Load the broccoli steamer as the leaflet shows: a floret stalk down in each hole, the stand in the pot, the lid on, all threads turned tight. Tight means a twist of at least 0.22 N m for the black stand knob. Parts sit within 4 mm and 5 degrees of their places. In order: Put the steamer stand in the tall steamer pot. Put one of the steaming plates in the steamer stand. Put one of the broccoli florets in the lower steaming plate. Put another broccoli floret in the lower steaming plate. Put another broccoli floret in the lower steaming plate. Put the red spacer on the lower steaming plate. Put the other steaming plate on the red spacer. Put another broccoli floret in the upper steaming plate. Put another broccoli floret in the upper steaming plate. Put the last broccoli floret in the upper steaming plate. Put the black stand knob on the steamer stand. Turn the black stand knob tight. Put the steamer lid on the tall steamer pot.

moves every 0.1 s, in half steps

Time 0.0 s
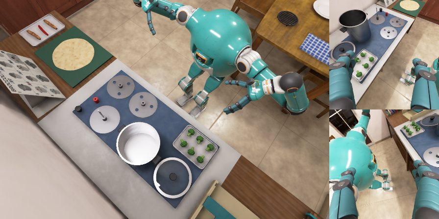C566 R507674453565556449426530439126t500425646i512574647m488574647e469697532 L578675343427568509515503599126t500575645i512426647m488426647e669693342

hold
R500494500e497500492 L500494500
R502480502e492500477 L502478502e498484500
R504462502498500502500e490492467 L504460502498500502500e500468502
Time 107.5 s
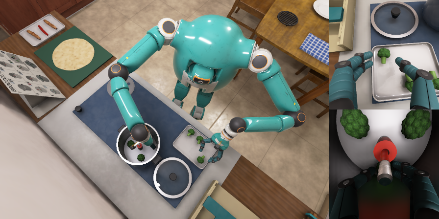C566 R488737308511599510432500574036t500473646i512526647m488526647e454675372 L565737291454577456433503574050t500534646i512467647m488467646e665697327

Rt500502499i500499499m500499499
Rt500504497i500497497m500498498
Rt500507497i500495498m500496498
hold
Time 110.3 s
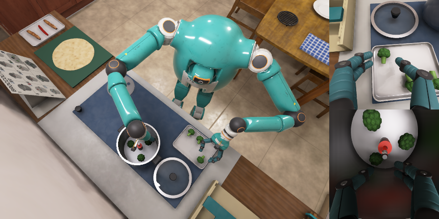C566 R482726311504599514403500526045t500468645i512530647m488530646e453669372 L565737291454577456433503574050t500534646i512467647m488467646e665697327

R461498507500402502500
R460498501502400502500
R460498495502400500500
R461498487500400500500
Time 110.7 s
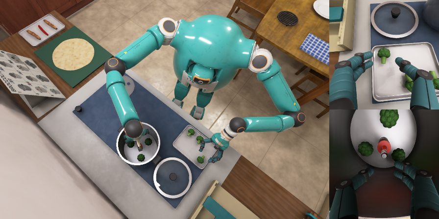C566 R473726311494599513411500454045t500468645i512530647m488530646e452668373 L565737291454577456433503574050t500534646i512467647m488467646e665697327

R465498479500402500500
R470498474500402502500
R476498474500412502500
R482498479500434502500
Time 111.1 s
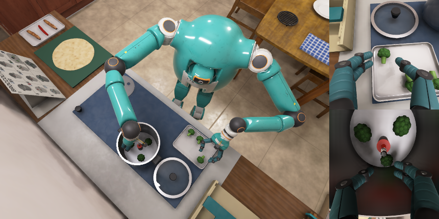C566 R467726305487599506458500409045t500468645i512530647m488530646e452666373 L565737291454577456433503574050t500534646i512467647m488467646e665697327

R489498485500460500500
R496500494500482500500
hold
hold
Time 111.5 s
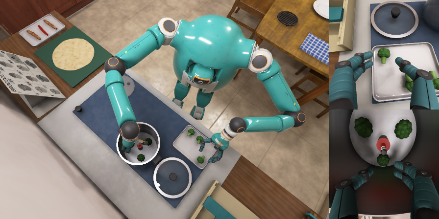C566 R466726304486599504470500405045t500468645i512530647m488530646e453666373 L565737291454577456433503574050t500534646i512467647m488467646e665697327

hold
R500510500
R498522502
R498534502
R498540502
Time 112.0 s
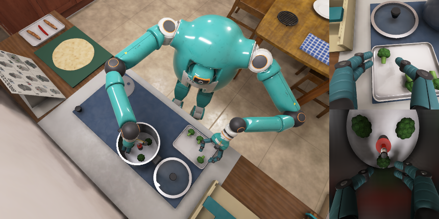C566 R465730304486599504470500405045t500468645i512530647m488530646e452668373 L565737291454577456433503574050t500534646i512467647m488467646e665697327

R498538502
R498530500
R498522500
R500514500
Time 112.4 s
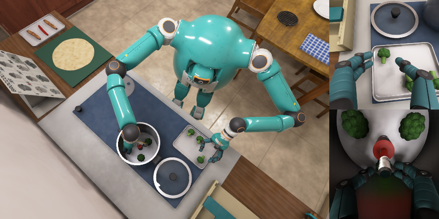C566 R465737304486599505470500405045t500468645i512530647m488530646e452672373 L565737291454577456433503574050t500534646i512467647m488467646e665697327

R500506500
hold
hold
Rt500508500i500491500m500492500
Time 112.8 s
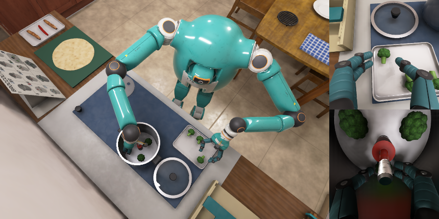C566 R465737304486599504470500405044t500469645i512530647m488530646e452672373 L565737291454577456433503574050t500534646i512467647m488467646e665697327

Rt500511500i500488500m500488500
Rt500511500i500489500
Rt500501499i500500499m500500499
Rt500504498i500499498m500499498
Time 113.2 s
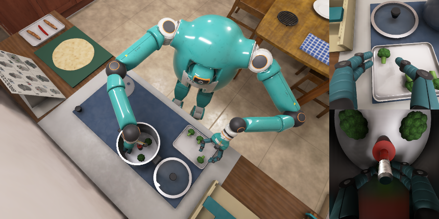C566 R465737304486599504470500405036t500472646i512525647m488526647e452672373 L565737291454577456433503574050t500534646i512467647m488467646e665697327

Rt500507497i500497498m500497498
R500500502
R502498502t500508498i500493499m500493499
R504498502i500493498
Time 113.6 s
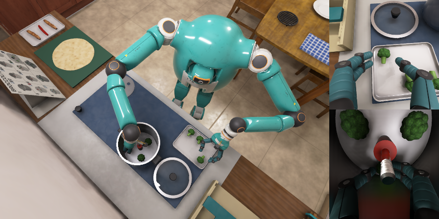C566 R465737305486599504470500405034t500474645i512525647m488526646e452672373 L565737291454577456433503574050t500534646i512467647m488467646e665697327

R504498502
R502500502
R502502500
hold
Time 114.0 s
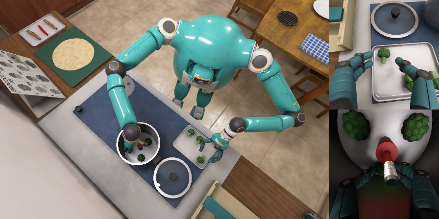C566 R466737305486599504470500405034t500474645i512524646m488525646e452672373 L565737291454577456433503574050t500534646i512467647m488467646e665697327

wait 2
Rt500504499i500497499m500497499
Rt500499500i500500501m500499500
Rt500498500i500501500m500502500
Rt500497500i500503500m500503500
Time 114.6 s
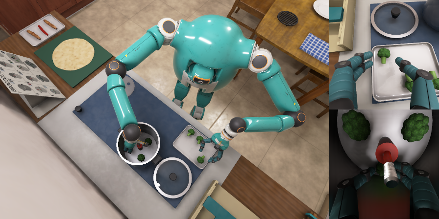C566 R466737305486599504470500405038t500471645i512526647m488526647e452672373 L565737291454577456433503574050t500534646i512467647m488467646e665697327

Rt500497500i500504500m500504500
Ri500503500
Rt500499500i500503500
hold
R500494500t500499500m500501500
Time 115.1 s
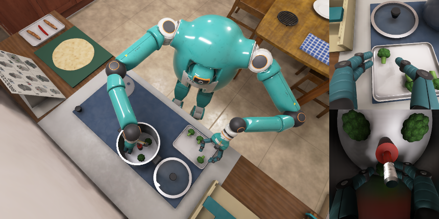C566 R466737305486599504470500405043t500469645i512530647m488530647e452672373 L565737291454577456433503574050t500534646i512467647m488467646e665697327

R500482500
R502460500
R504440498
R504422498
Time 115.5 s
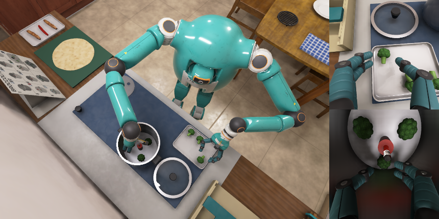C566 R466727305486599504470500405045t500468645i512530647m488530647e452668373 L565737291454577456433503574050t500534646i512467647m488467646e665697327

R504408498
R504402500
R508400501
R510412501
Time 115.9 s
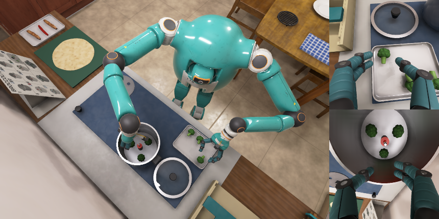C566 R468706305486599504470500405045t500468645i512530647m488530647e453658373 L565737291454577456433503574050t500534646i512467647m488467646e665697327

R510436501
R506464500
hold
hold
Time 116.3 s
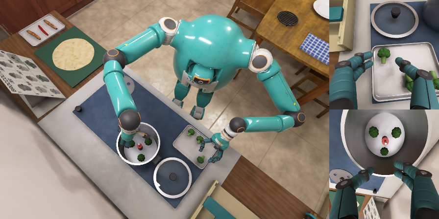C566 R469699305486599504470500405045t500468645i512530647m488530647e455654372 L565737291454577456433503574050t500534646i512467647m488467646e665697327

R500500500
hold
R497500510500502500500t500501500i500499500m500499500
R492502531498506498500t500505499i500496499m500496499
R481506561498512498500t500501500i500499500m500499500e452496555
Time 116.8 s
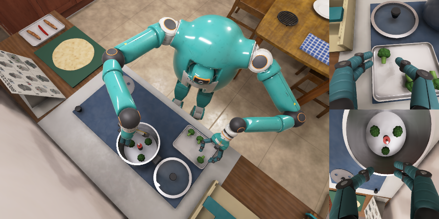C566 R468700308486599504468500405042t500470645i512529646m488529646e452654375 L565737290454577456433502574050t500534646i512467647m488467646e665697327

R471508588496518496500t500504500i500497500m500496500
R466510606496520496500t500500501i500499500m500499500
R466512614496522496500t500504500i500497500m500497500
R466518614498522496500t500499500i500501500m500501500
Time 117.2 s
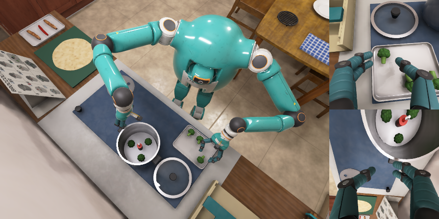C566 R462702329489599503455497411038t500472645i512527646m488527646e438653395 L565737291454577456433502575050t500534646i512467647m488467646e665697327

R468526608498522496500
R468534606498522494500
R468540604498522494500
R468544602498522496500
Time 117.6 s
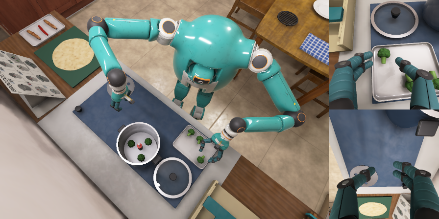C566 R456707350492600502442497418039t500471645i512528646m488528646e431652420 L565737291454577456433502575050t500534646i512467647m488467646e665697327

R468546602498522496500
R468546602498522494500
R468546604498522494500
R468546602498522496500
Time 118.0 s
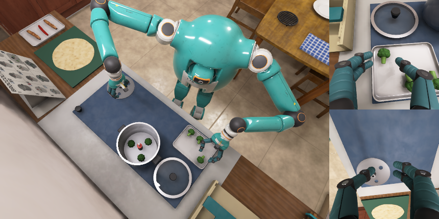C566 R448719375497600501428498431040t500471645i512528646m488528646e434645445 L565737291454577456433502575050t500534646i512467647m488467646e665697327

R468546602498522496500
R471544598498520496500e542460579
R473544588498520496500
R479544565498514498500
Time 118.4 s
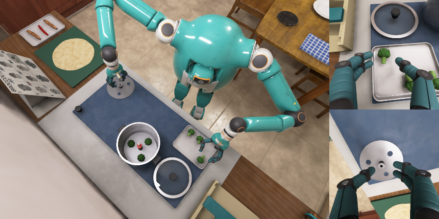C566 R442728395499600500418499443040t500471645i512528646m488528646e443636463 L565736291454577456433503574050t500534646i512467647m488467646e665696328

R489544535
R495536512500502500500
R500526502
R500516500
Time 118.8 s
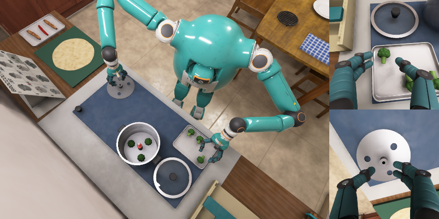C566 R441736400500600500416500446040t500471645i512528646m488528646e443636463 L565737291454577456433503574050t500534646i512467647m488467646e665696328

hold
hold
hold
R500506500
R500516500
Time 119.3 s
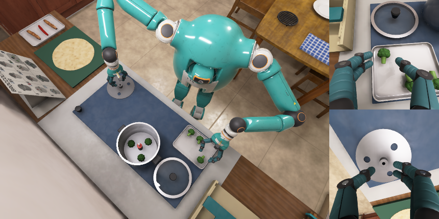C566 R441737400500600500416500446040t500471645i512528646m488528646e442637462 L565737291454577456433503574050t500534646i512467647m488467646e665696328

R502530500
R502538500
R502538500
R500532500
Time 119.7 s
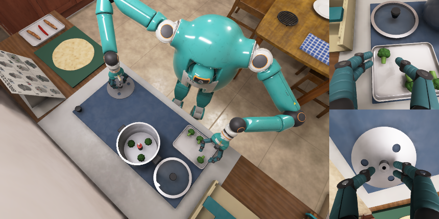C566 R441745400500600500416500446040t500471645i512528646m488528646e440639459 L565737291454577456433503574050t500534646i512467647m488467646e665696328

R500524500
R500514500
R500506500
hold
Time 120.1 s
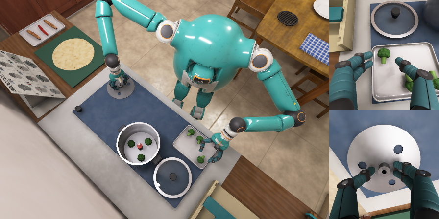C566 R441748400500600500416500446040t500471645i512528646m488528646e438641457 L565737291454577456433503574050t500534646i512467647m488467646e665696328

hold
Rt500503500i500496500m500496500
Rt500504500
Rt500504500i500495500m500496500
Rt500504500i500496500m500496500
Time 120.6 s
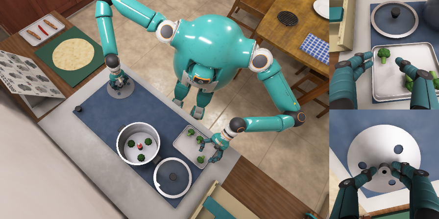C566 R441748400500600500416500446032t500475645i512524646m488524646e438641457 L565737291454577456433503574050t500534646i512467647m488467646e665696328

Rt500504500i500496500m500496500
Rt500504500i500496500m500496500
Rt500504500i500496500m500496500
Rt500504500i500496500m500496500
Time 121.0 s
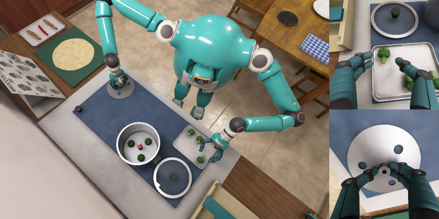C566 R441748400500600500416500446023t500479645i512519646m488519646e438641457 L565737291454577456433503574050t500534646i512467647m488467646e665696328

Rt500504500i500496500m500496500
Rt500499500i500496500m500496500
Ri500496500m500496500
Rt500504499i500498499m500498499
Rt500515495i500492497m500492497
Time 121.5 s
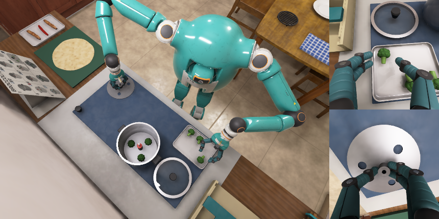C566 R441748400500600500416500446019t500480645i512516646m488516646e438641457 L565737291454577456433503574050t500534646i512467647m488467646e665696328

Rt500523490i500486494m500486494
Rt500524489i500483493m500483493
Rt500523489i500482493m500482493
hold
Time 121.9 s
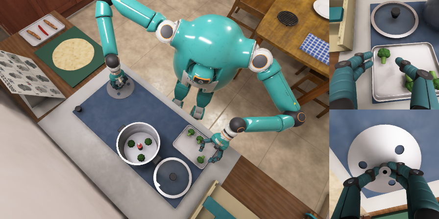C566 R441748400500600500416500446015t500483645i512515646m488515646e438641457 L565737291454577456433503574050t500534646i512467647m488467646e665696328

hold
R500486500i500483493
R500470498
R503448492500504500500
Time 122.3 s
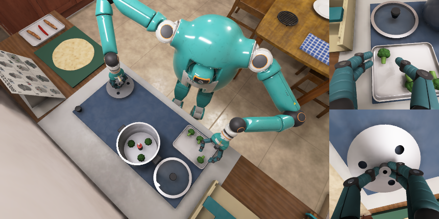C566 R441744400500600500416500446015t500483645i512515646m488515646e439640458 L565737291454577456433503574050t500534646i512467647m488467646e665696328

R509428483500508500500
R514412469500512500500
R517408455500516500500
R520410443500520500500
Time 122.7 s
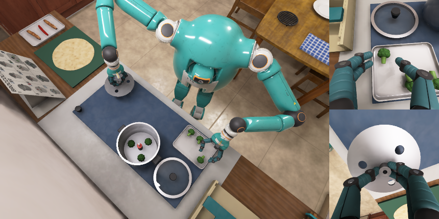C566 R444726392499600500411499455015t500483645i512515646m488515646e442636461 L565737291454577456433503574050t500534646i512467647m488467646e665696328

R523414434500520500500
R528428422500520500500
R535442410500520498500
R537448404500520498500
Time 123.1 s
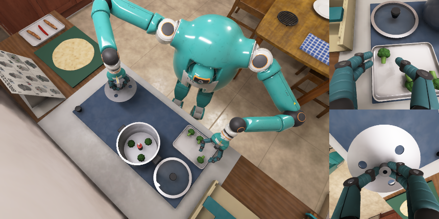C566 R450712377500600500406500467015t500483645i512515646m488515646e436642450 L565737291454577456433503574050t500534646i512467647m488467646e665696328

R535450402500520500500e472536394
R537452402498520500500
R537454400498522500500
R540462399500522500500
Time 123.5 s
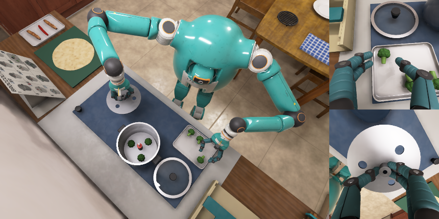C566 R458701353500600500401500484015t500483645i512515646m488515646e431649426 L565737291454577456433503574050t500534646i512467647m488467646e665697327

R540476395500520500500
R542488393500520502500
R542492395498520502500
R542494393498520500500e544502395
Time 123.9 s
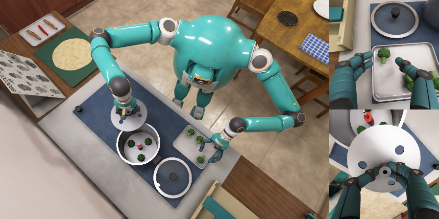C566 R467698330499600500400499499015t500483645i512515646m488515646e436653400 L565737291454577456433503574050t500534646i512467647m488467646e665697327

R542494393498520500500t500522490m500482492
R542494393498520500500
R540498397498520500500
R532508416498516502500
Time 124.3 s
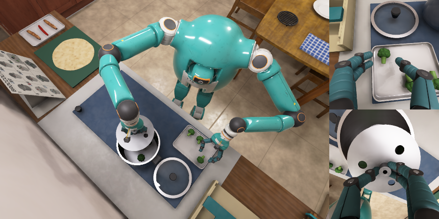C566 R476698308499600500401499514015t500483645i512515646m488515646e449653378 L565737291454577456433503574050t500534646i512467647m488467646e665697327

R523522439498512502500
R510540469
R503550490
R498544500
